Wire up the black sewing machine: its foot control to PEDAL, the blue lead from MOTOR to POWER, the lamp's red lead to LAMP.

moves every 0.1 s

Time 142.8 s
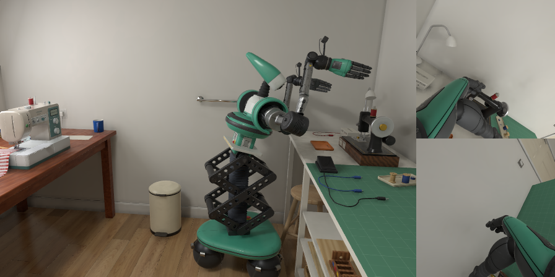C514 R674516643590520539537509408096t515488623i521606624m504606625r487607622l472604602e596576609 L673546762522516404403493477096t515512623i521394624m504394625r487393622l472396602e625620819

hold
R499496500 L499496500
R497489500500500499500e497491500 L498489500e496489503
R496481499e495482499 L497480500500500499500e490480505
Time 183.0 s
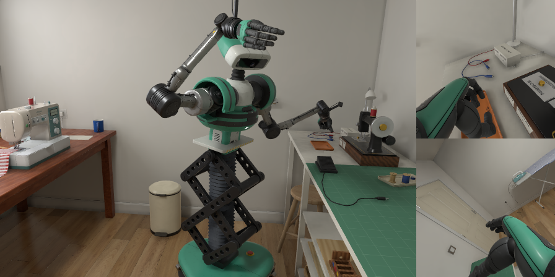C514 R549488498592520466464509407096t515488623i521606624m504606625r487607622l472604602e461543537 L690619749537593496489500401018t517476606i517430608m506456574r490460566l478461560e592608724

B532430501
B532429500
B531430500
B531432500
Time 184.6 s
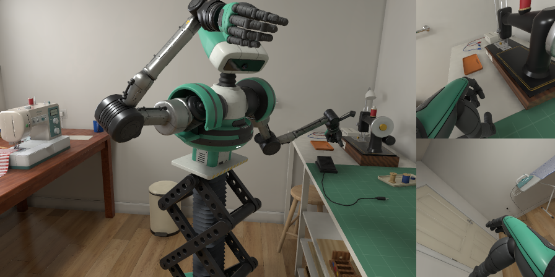C514 R533488419592520467464510407096t515488623i521606624m504606625r487607622l472604602e444543455 L674619671537593496489500401018t517476606i517430608m506456574r490460566l478461560e574608643

hold
hold
hold
hold
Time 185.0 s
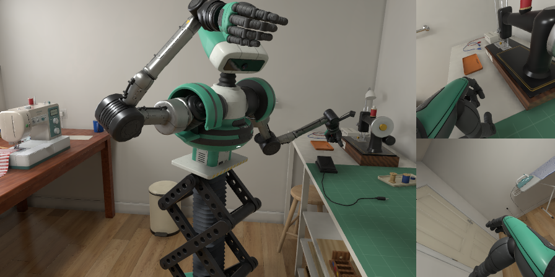C514 R533488420592520467464509407096t515488623i521606624m504606625r487607622l472604602e444543455 L674619671537593496489500401018t517476606i517430608m506456574r490460566l478461560e574608643

hold
hold
L500500493
L500500483
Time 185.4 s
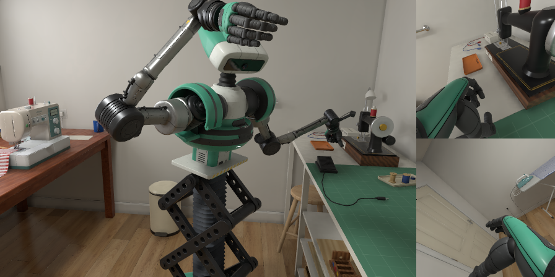C514 R533488420592520467464509407096t515488623i521606624m504606625r487607622l472604602e444543455 L674619670537593496489500401018t517476606i517430608m506456574r490460566l478461560e575608643

L500500470
L499501461
L499504450
L500506442e505506484
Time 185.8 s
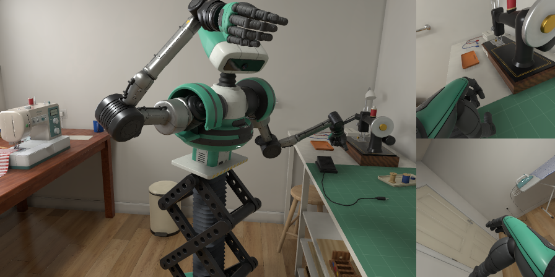C514 R533488420592520466464509407096t515488623i521606624m504606625r487607622l472604602e444543455 L674620653537593496489500401018t517476606i517430608m506456574r490460566l478461560e575610638

L500508435e507506481
L499509433499501501500e509506478
L499509432e510506474
L500509432
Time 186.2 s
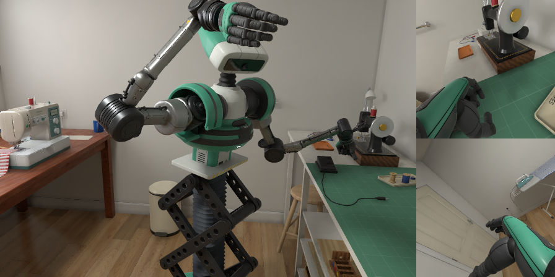C514 R533488420592520466464509407096t515488623i521606624m504606625r487607622l472604602e444543455 L674624626537593496489500401018t517476606i517430608m506456574r490460566l478461560e579613629

L500509432
L500509432
L499509432500501501500
L499509432e512498464
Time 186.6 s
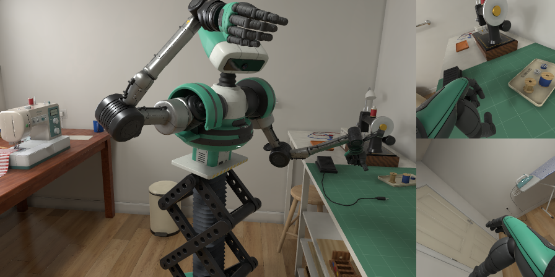C514 R533488420592520466464509407096t515488623i521606624m504606625r487607622l472604602e444543455 L674627598536593496488501401018t517476606i517430608m506456574r490460566l478461560e584614615

L500509432
L500509433499501500500
L500509433
L499509435
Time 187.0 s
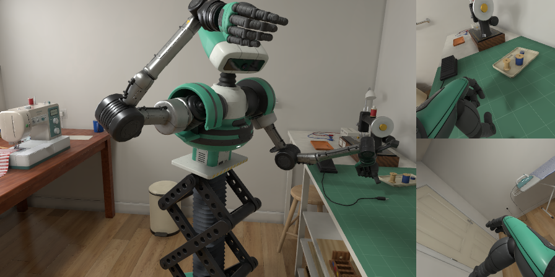C514 R533488420592520466464509407096t515488623i521606624m504606625r487607622l472604602e444543455 L674631571536593496488500401018t517476606i517430608m506456574r490460566l478461560e588612598

L499511445
L500514459499501500500
L500517478
L500517492
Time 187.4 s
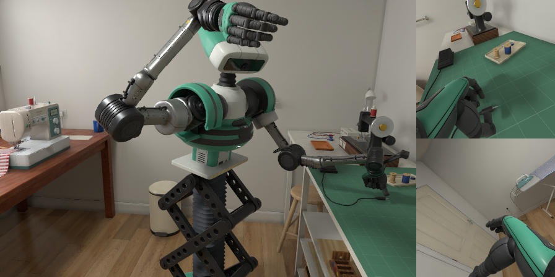C514 R533488420592520467464509407096t515488623i521606624m504606625r487607622l472604602e444543455 L674637557535593495487500401018t517476606i517430608m506456574r490460566l478461560e589608586

L500511499
L500504501
hold
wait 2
L500501501
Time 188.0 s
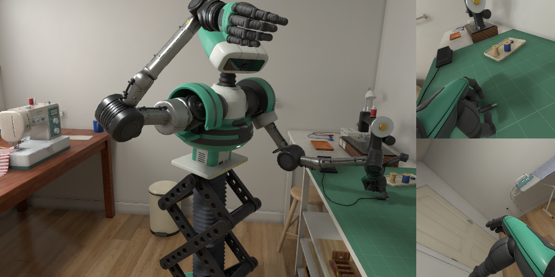C514 R533488420592520467464509407096t515488623i521606624m504606625r487607622l472604602e444543455 L674639557535593495487500401018t517476606i517430608m506456574r490460566l478461560e589609586

L500503501500501500500
L500504502500502500500
L499505502500502500500
L499505502500502500500
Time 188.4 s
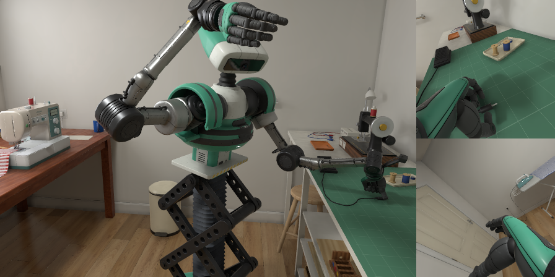C514 R533488420592520467464509407096t515488623i521606624m504606625r487607622l472604602e444543455 L674641557535593494485500401018t517476606i517430608m506456574r490460566l478461560e588609587

L499505501
L500505501
L500506500
L500506500
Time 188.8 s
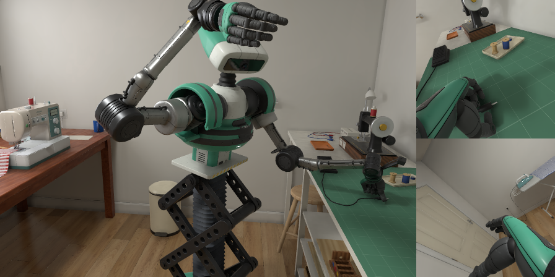C514 R533488420592520467464509407096t515488623i521606624m504606625r487607622l472604602e444543455 L674643558535593494484500401018t517476606i517430608m506456574r490460566l478461560e587610588

L500505500
L500505500
L500505500
L500506500
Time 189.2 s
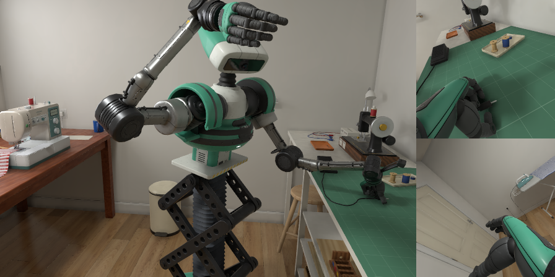C514 R533488420592520467464509407096t515488623i521606624m504606625r487607622l472604602e444543455 L674645557535593494484500401018t517476606i517430607m506457574r490460566l478461560e587610588

L500506501
L500499500
Li499500501
Lt499500501
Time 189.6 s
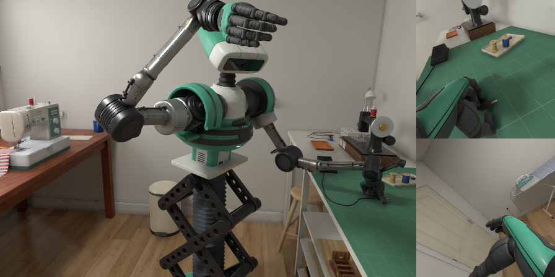C514 R533488420592520467464509407096t515488623i521606624m504606625r487607622l472604602e444543455 L674645557535593494484499401018t517476606i517430608m506457574r490460566l478461560e587610588

hold
hold
hold
L499500501t501495500i501505500
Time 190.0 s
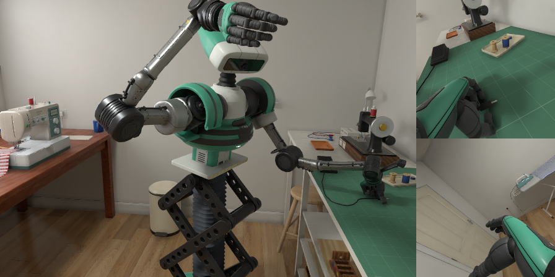C514 R533488420592520467464509407096t515488623i521606624m504606625r487607622l472604602e444543455 L674645557535593494484500401018t517476607i517430608m506457574r490460566l478461560e587610588

hold
L499500501i501505500
Li500505500
Lt500499500i500505500
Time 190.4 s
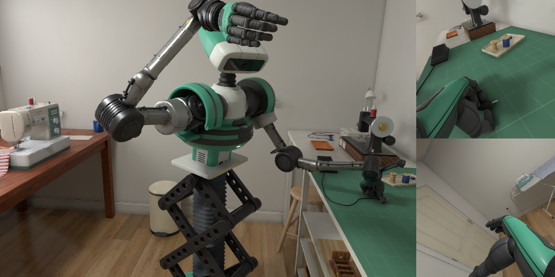C514 R533488420592520467464509407096t515488623i521606624m504606625r487607622l472604602e444543455 L674645558535593494484500401010t518471607i518436608m506457574r490460566l478461560e587610588

L500500500t500498500i501505500
Lt500497500i501505500
Lt500496500i501505500
Lt500496500i500505500
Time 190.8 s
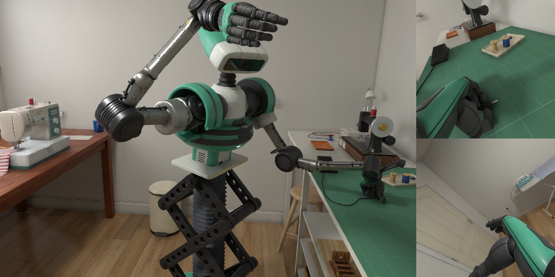C514 R533488420592520467464509407096t515488623i521606624m504606625r487607622l472604602e444543455 L674645558535593494484500401005t518469607i519442608m506457574r490460566l478461560e587610588

Lt500498498i500503498
Lt501490494i502510493m500500498r500500497l501499498
Lt502483490i504516488m500500497
Lt502481490i504517488m500500497r500500497l501500497
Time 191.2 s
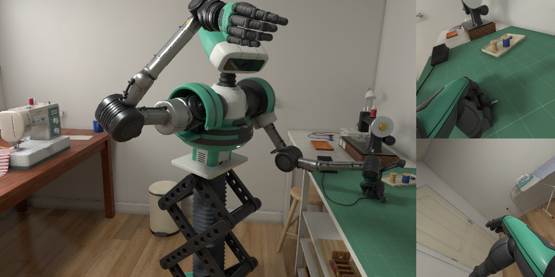C514 R533488420592520467464509407096t515488623i521606624m504606625r487607622l472604602e444543455 L674645558535593494484500401001t518466605i519444607m506457572r490460564l479460558e587610588

Lt502481490i504519488m500500497r500500497l500500498
Lm500500497r500500497l500500498
L499497501t502485492i503515491m500500497r500500497l501500498
L497491502500501500500t501490495i502511494m500500497r500500497l501499498
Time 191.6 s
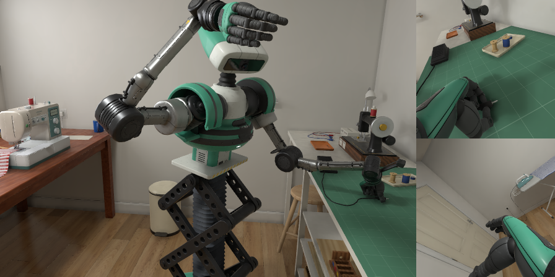C514 R533488420592520467464509407096t515488623i521606624m504606625r487607622l472604602e444543455 L674645558535593494484500401001t518466606i519444608m506456569r490460561l479460555e587610588

L495482505t501492496i502509495m500500497l500499498
L493472507500502500500m500500497r500499497l500500498
L490465510500503499500m500500497l500500498
L487464512500503499500t501490494i501512493r500499498l500499498
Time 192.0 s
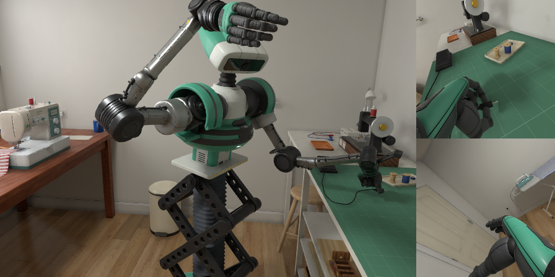C514 R533488420592520467464509407096t515488623i521606624m504606625r487607622l472604602e444543455 L671635560536593492481499402001t518466606i520444608m506456565r490459558l479460553e586612591

L484464516500504499500t502488493i502514491m500499498
L480463520500506499500t502486492i501515490r499499499
L475463524500507498500t502484491i501517489m500499499l500499499e485510517
L473463527500508497500t502482489i504518487r500499499e476513508
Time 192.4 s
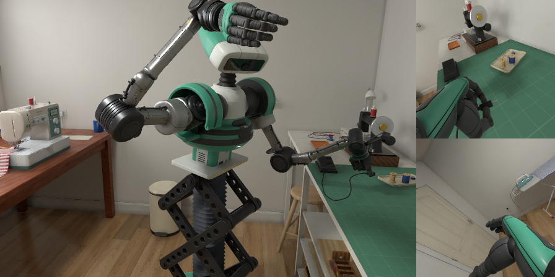C514 R533488420592520467464509407096t515488623i521606624m504606625r487607622l472604602e444543455 L663620567537592489473500404002t518466606i519444608m506455563r490458556l478458551e582615598

L471464528500508498500t502481489i504519487r500499499e472512500
L471464529500508498500e473510496
L472465528500507498500t503481489e477507494
L475468526500507498500e481505492
